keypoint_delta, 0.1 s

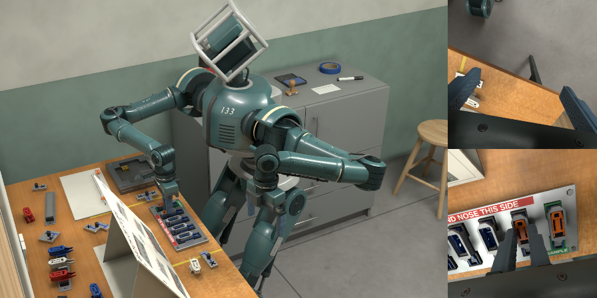R -215 1097 1500, 0 100 0, -44 0 90, 17. L 94 965 1248, 0 100 0, 62 0 -78, 110. Base. Camera 1942, -1 50 86, 100 2 0

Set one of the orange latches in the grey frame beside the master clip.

R500500500502500496498500504
